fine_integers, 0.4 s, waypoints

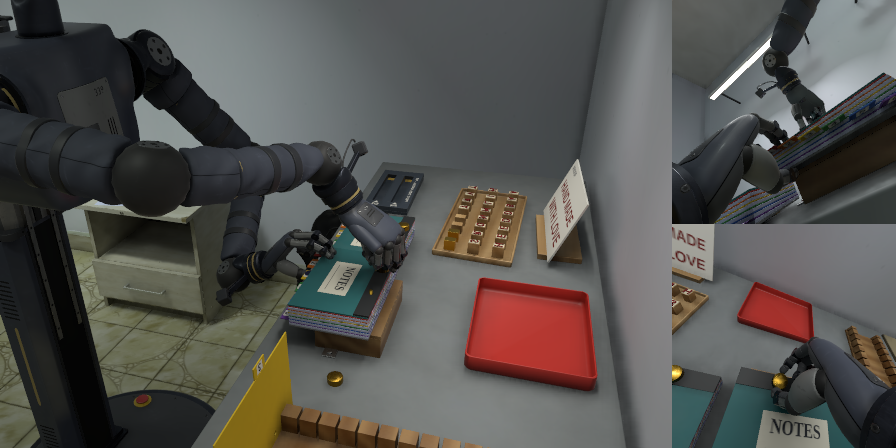R 620 83 888, -2 24 -97, 98 -21 -7, 13, tips 15 27 124, 16 66 125, 6 44 73, -10 40 65, -21 39 59. L 501 114 848, 99 2 -17, -17 -1 -99, 34, tips 15 -21 124, 24 -71 125, 6 -71 125, -11 -43 55, -22 -42 51. Base. Camera 846 -816 1433, -29 84 -45, 95 32 -2
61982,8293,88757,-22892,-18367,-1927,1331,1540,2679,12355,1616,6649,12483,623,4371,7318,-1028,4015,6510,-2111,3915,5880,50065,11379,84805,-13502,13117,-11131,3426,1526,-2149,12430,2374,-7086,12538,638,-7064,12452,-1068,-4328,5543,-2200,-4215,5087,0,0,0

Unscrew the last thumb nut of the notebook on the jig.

61870,8437,89054,-26755,-16375,28,1509,1474,2481,12371,1471,6693,12495,623,4371,7418,-1028,4015,6610,-2111,3915,5980,49971,11444,84844,-13557,13161,-11107,1922,2026,-6746,10330,2116,-4819,11824,567,-5055,11653,-1003,-4370,5486,-2150,-4215,5091,1,3,0
